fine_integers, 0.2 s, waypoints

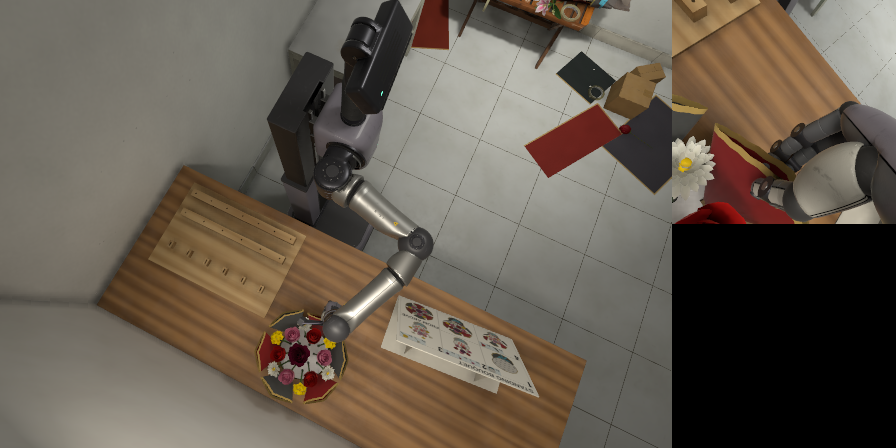R 211 -508 208, -11 -47 -87, -10 88 -46, 7, tips 14 27 105, 19 47 106, 4 46 105, -10 43 103. Base. Camera 231 -488 1427, -9 21 -97, 90 44 1
21075,-50804,20764,1009,-29189,7301,705,1377,2697,10455,1877,4744,10592,409,4581,10510,-1029,4316,10251,0,0,0

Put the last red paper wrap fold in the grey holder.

21173,-50572,21264,1031,-29179,7293,1205,1277,2397,10355,1876,5144,10492,409,4981,10510,-1029,4716,10151,5,-5,1
